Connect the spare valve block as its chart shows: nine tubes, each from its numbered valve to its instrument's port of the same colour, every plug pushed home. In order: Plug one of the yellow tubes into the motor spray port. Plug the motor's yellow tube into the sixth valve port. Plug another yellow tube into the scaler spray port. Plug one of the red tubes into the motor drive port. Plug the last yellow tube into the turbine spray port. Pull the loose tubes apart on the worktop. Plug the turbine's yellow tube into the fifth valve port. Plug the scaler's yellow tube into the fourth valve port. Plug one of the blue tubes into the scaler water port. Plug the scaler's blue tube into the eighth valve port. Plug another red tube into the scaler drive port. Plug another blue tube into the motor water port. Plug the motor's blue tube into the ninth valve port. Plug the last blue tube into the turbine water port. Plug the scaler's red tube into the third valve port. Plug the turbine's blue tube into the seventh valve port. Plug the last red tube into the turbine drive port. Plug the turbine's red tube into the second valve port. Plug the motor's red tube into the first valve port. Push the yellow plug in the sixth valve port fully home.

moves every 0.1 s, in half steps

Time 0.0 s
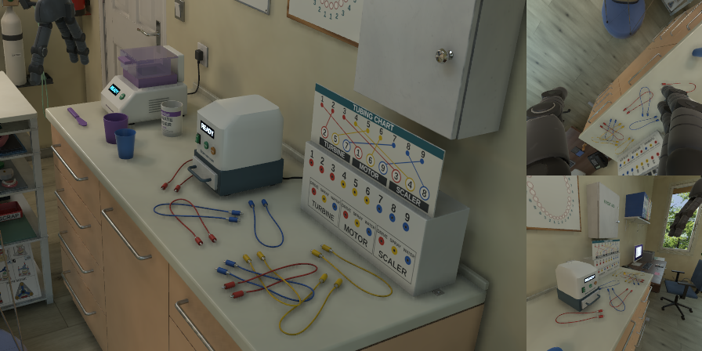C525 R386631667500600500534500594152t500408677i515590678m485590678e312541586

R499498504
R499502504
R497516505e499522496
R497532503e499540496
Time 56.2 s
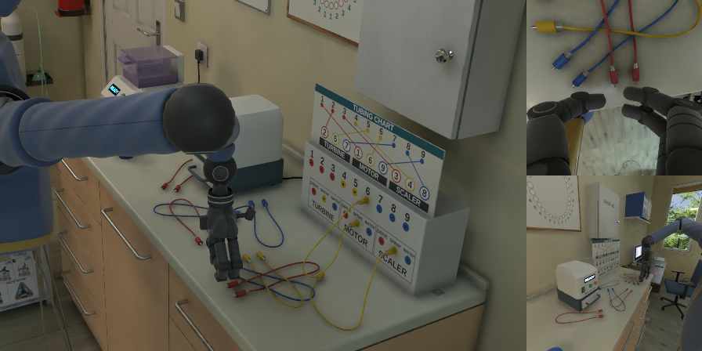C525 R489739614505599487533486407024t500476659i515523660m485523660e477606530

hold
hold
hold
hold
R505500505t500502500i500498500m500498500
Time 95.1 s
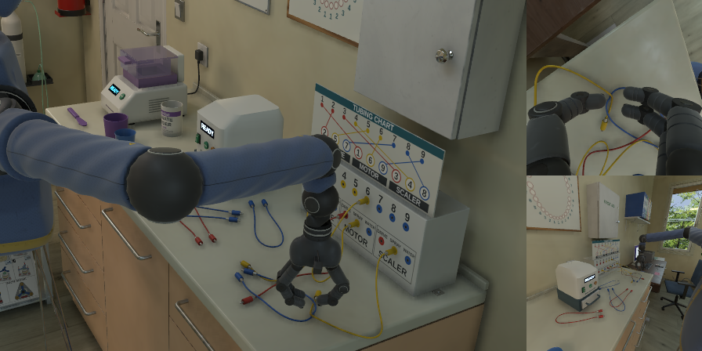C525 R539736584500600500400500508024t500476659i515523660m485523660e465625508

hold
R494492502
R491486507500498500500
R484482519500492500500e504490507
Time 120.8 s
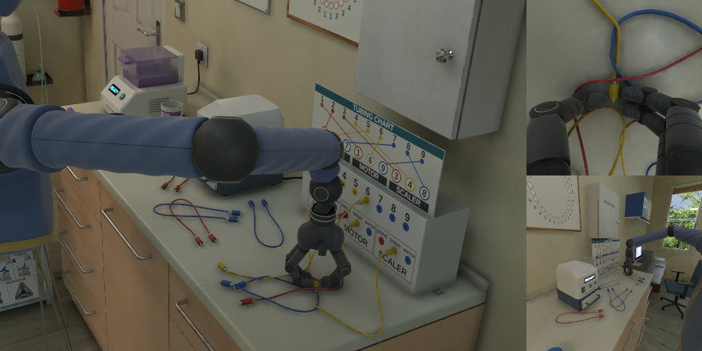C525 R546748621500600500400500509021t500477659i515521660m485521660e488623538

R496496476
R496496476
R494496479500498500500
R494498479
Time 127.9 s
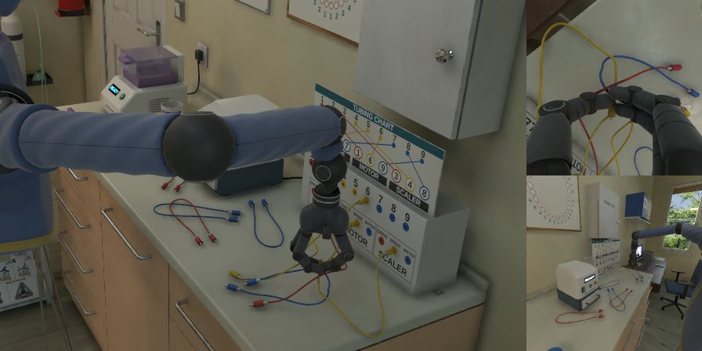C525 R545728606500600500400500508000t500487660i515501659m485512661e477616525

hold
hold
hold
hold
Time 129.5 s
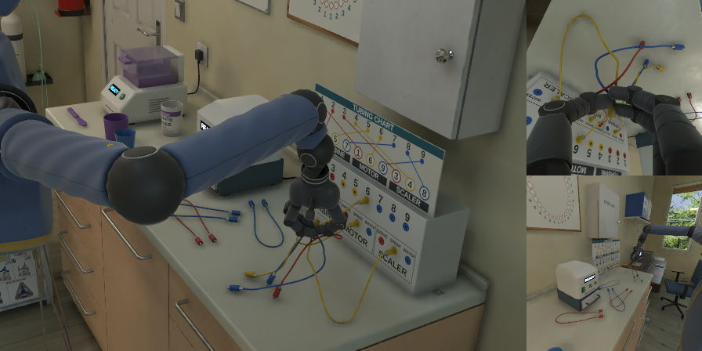C525 R540706612509593535403500524000t500487660i515501659m485512661e459623503

R497488503506502498500
hold
hold
hold
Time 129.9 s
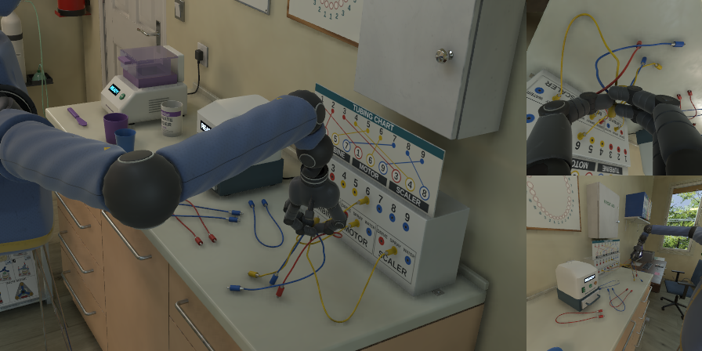C525 R540705612509593537403500525000t500487660i515501659m485512661e457624501

hold
hold
hold
R497496503504500499500t500513492i500493496m500487494
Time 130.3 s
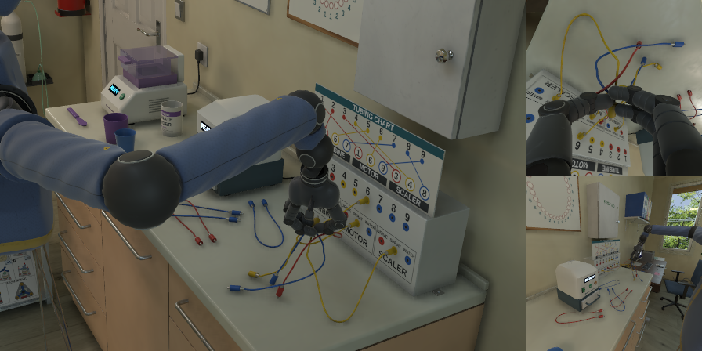C525 R540705612509592537403500525000t500487660i515501659m485512661e457624501

R497496505508502498500t500510493i500495497m500489494
R499498504515502496500t500509495i500497498m500491496
R500498506523502494500t500508495m500492496
R500498508529504492500t500507496i500498499
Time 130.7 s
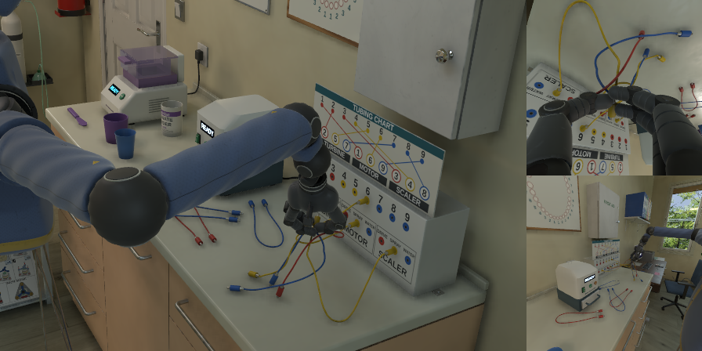C525 R541705614513587548404500526000t500487660i515501659m485512661e453630496

R500498508531506492500t500506496m500493497
R500498508530504490500i500499499
R500498508526504491500t500505496m500494497
R500496506521504494500
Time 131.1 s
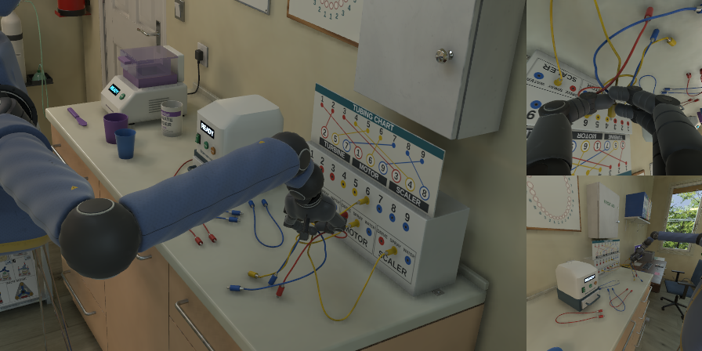C525 R542705616519575564404500529000t500487660i515501659m485512661e443639488

R499496504515502496500t500505497
hold
hold
hold
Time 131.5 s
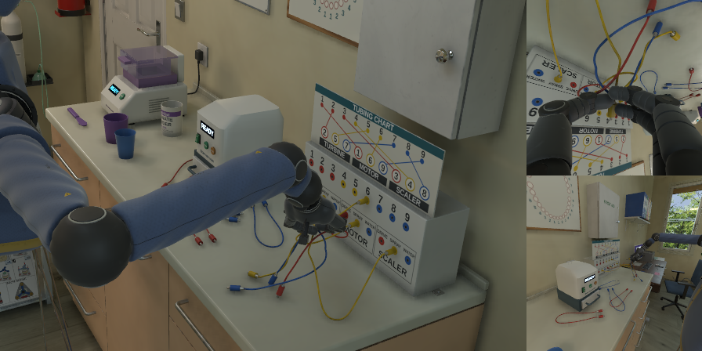C525 R542705616521571567405500530000t500487660i515501659m485512661e440642486

hold
hold
hold
hold
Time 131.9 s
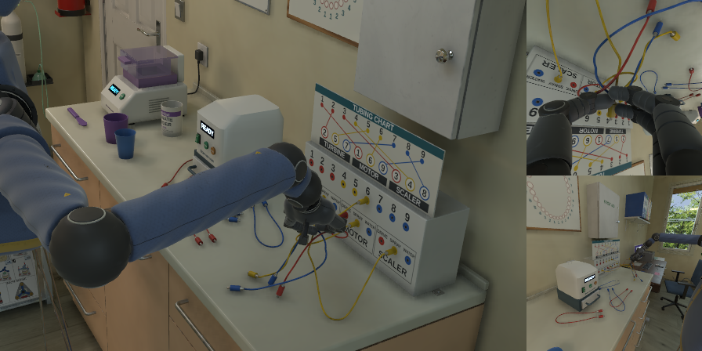C525 R542705616521571567405500530000t500487660i515501659m485512661e440642486

hold
R496494499496498501500t500508495i500497498m500492496
R490492494492494502500t500512492i500494496m500488494
R485486490484488502500t500516489i500491494m500485492
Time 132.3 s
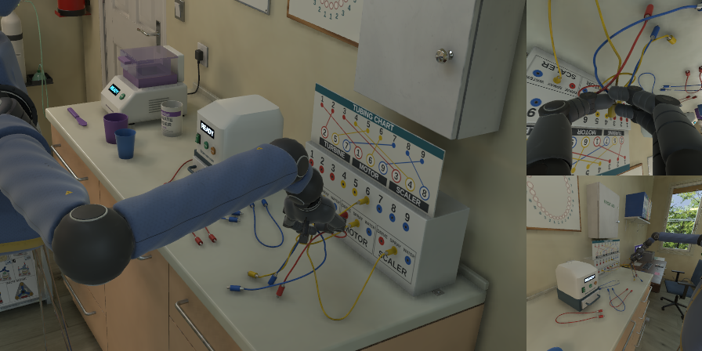C525 R541705614518574565404500527000t500487660i515501659m485512661e441641487

R479482483476484504500
R476480482472482505500
R474480480471482506500e539452535
R472476481469480507500e539442537
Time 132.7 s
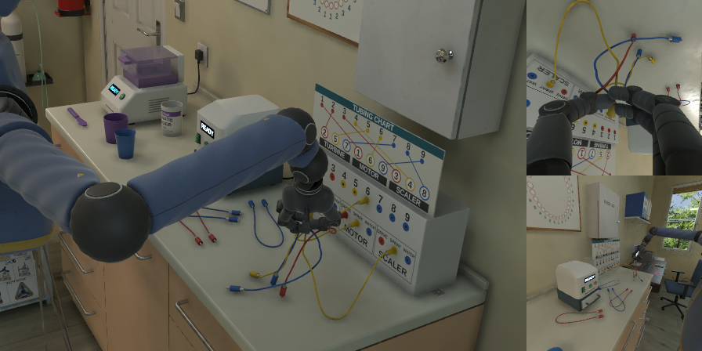C525 R536701610508586551401500514000t500487660i515501659m485512662e447634491

R472476481468480505500e540446539
R472478481468480503500
R471478479467480501500
R474478480467480501500e530440540
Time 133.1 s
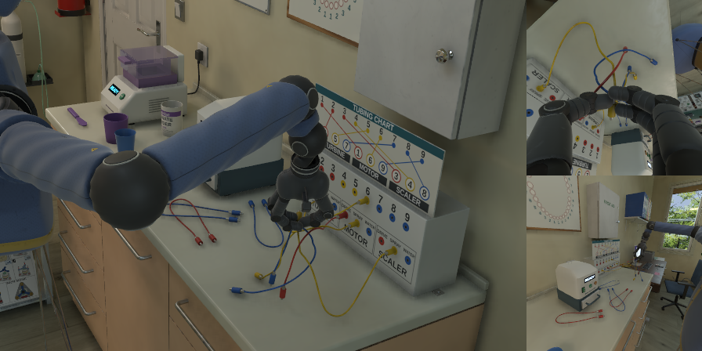C525 R530697604501595532400501499000t500487660i515500659m485512662e453623498

R474480482471482502500e523434539
R480484487477486500500e515444531
R485488492485492500500e508462521
R491492496492496500500
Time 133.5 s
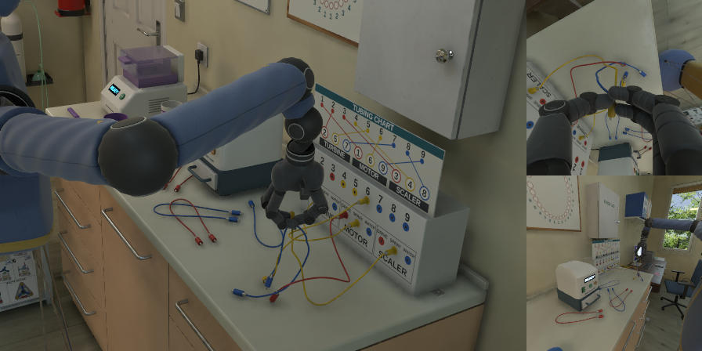C525 R527695601499598519400501490000t500487660i515500659m485512662e456612504

hold
hold
R499498502
hold
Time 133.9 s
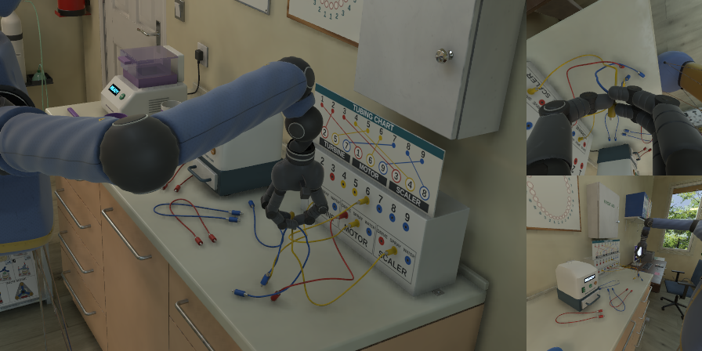C525 R527695601499598518400500490000t500487660i515500659m485512662e456611505

hold
hold
hold
hold
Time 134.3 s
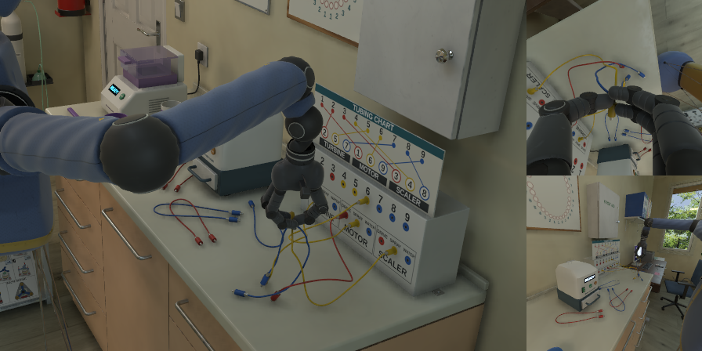C525 R527695601499598518400500490000t500487660i515501659m485512662e456611505

hold
hold
hold
hold
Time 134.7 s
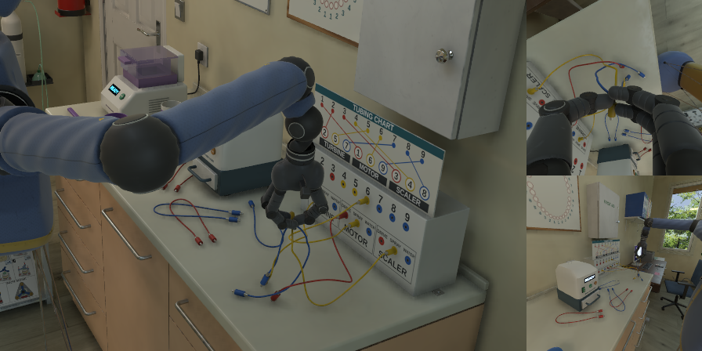C525 R527695601499598518400500490000t500487660i515501659m485512662e456611505

hold
hold
hold
R497500497
